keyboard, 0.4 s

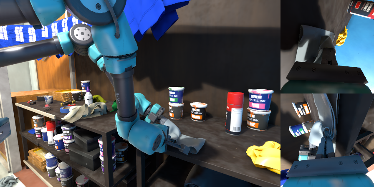R 101 271 566, 45 40 80, -19 91 -36, 3. L 128 245 659, 79 53 -30, 50 -85 -17, 0. Camera 999, 0 14 99, 100 2 0

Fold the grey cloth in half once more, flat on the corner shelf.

R> d1 f2 w1 x3 L> d1 f2 w2 j1
